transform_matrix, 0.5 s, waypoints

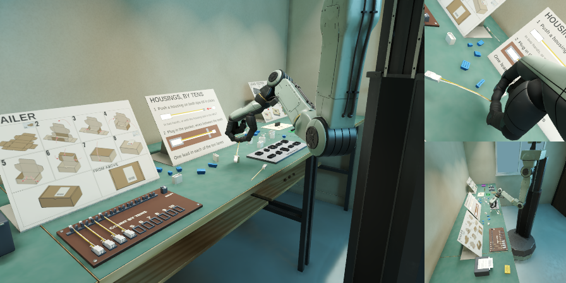R 249 -364 877, 6 -3 -100, 95 -31 6, 0, tips 23 49 128, 27 63 130, 8 54 76, -13 52 68. Base. Camera 427 632 1157, -7 -96 -26, -100 8 -2
matrix: 0.311 0.949 0.056 0.249 0.950 -0.310 -0.033 -0.364 -0.014 0.064 -0.998 0.877; gripper: 0.000; thumb: 0.023 0.049 0.128; index: 0.027 0.063 0.130; middle: 0.008 0.054 0.076; ring: -0.013 0.052 0.068
base: 0.000 0.000 0.000

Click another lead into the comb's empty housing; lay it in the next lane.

matrix: -0.170 0.982 0.089 0.365 0.985 0.169 0.008 -0.273 -0.007 0.089 -0.996 0.877; thumb: 0.024 0.060 0.122; index: 0.027 0.053 0.124; middle: 0.008 0.054 0.075; ring: -0.013 0.051 0.068
